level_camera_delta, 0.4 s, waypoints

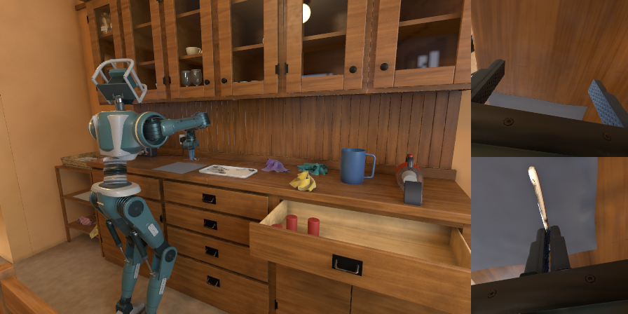R -316 355 1769, 0 100 0, 52 0 85, 5. L -633 295 1885, 1 100 0, 54 -1 84, 110. Base. Camera 599, -1 20 98, 100 3 0

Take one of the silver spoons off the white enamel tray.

R465513521501497501500 L500500500 B500499500
